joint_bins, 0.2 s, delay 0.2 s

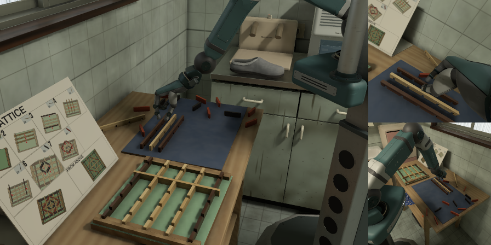R joints -64 53 98 -15 24, 314 588 83, -15 25 -96, 71 71 7, 4, tips 15 33 125, 16 60 125, 6 43 74. Torso joints 694. Base. Camera -771 1072 662, 79 -41 -45, -46 -89 1

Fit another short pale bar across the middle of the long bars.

128 130 127 127 128 11 128 128 128 128 128 128 128 128 128 128 128 128 128
